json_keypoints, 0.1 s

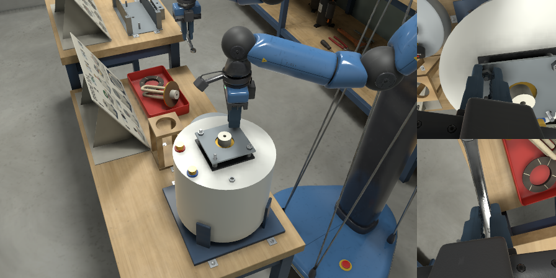R 309 -663 930, -1 0 -100, 95 -30 0, 13. L 485 -102 1009, -1 0 -100, 46 89 0, 13. Base. Camera 955 527 1691, -38 -61 -69, -85 52 1
{"right": {"points": [309.1, -662.5, 1050.2, 292.6, -657.7, 930.2, 324.4, -667.6, 930.1]}, "left": {"points": [485.9, -102.1, 1129.0, 492.6, -87.3, 1008.9, 477.4, -116.6, 1009.0]}, "base": [0.0, 0.0, 0.000]}

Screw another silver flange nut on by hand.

{"right": {"points": [309.5, -662.6, 1050.1, 299.3, -659.8, 930.1, 318.5, -665.7, 930.1]}, "left": {"points": [486.9, -102.3, 1128.7, 496.6, -81.7, 1008.5, 475.3, -123.4, 1008.8]}, "base": [0.0, 0.1, 0.000]}
